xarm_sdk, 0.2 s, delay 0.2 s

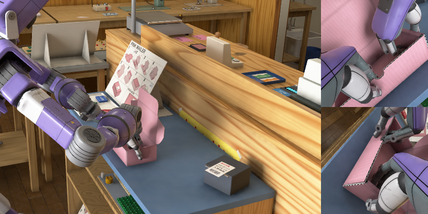R 504 -153 832, 33 -19 -92, 12 98 -16, 22, tips 15 30 123, 23 67 124, 6 67 124, -10 42 59. L 455 -34 843, 14 -2 -99, -97 19 -14, 0, tips 15 -38 124, 21 -51 126, 4 -49 124, -12 -46 121. Base. Camera -124 -1613 1670, 41 83 -37, 90 -43 3
right.set_servo_cartesian([504.3, -152.7, 832.0, -170.2, 20.2, 176.5])
right.set_gripper_position(198)
right.move_thumb(14.6, 29.7, 123.3)
right.move_index(22.8, 67.3, 124.1)
right.move_middle(6.4, 66.8, 124.0)
right.move_ring(-9.9, 41.9, 59.5)
left.set_servo_cartesian([455.0, -33.7, 842.8, -171.9, 0.2, -100.9])
left.set_gripper_position(0)
left.move_thumb(15.0, -38.5, 123.7)
left.move_index(20.8, -51.0, 125.6)
left.move_middle(3.7, -49.0, 123.9)
left.move_ring(-12.2, -46.2, 121.4)
base.move(0.0, 0.0, 0.0)

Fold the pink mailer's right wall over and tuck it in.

right.set_servo_cartesian([502.8, -158.1, 831.0, -170.1, 20.1, 176.6])
right.set_gripper_position(50)
right.move_thumb(18.4, 52.0, 116.3)
right.move_index(22.8, 58.8, 122.3)
right.move_middle(6.0, 55.6, 121.1)
right.move_ring(-9.9, 41.9, 58.5)
left.set_servo_cartesian([455.0, -35.1, 842.8, -171.9, 0.2, -101.0])
left.move_thumb(16.2, -72.5, 105.7)
left.move_index(17.8, -23.7, 109.7)
left.move_middle(4.6, -42.1, 119.9)
left.move_ring(-11.2, -42.1, 119.5)
base.move(0.0, -0.1, 0.0)
